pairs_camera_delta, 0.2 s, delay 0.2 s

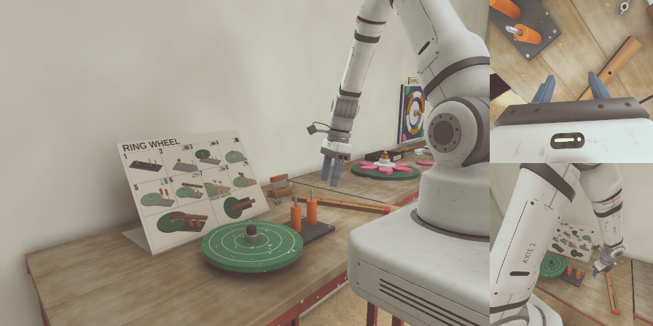R 261 52 967, -16 97 17, -16 -19 97, 60. Base. Camera 370, -3 -98 -20

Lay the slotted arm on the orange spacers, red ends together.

position x=+45 y=+32 z=+64 rotation rx=+0.1 ry=+27.4 rz=-1.9 | base forward=+0 left=+0 turn_left=+0.0
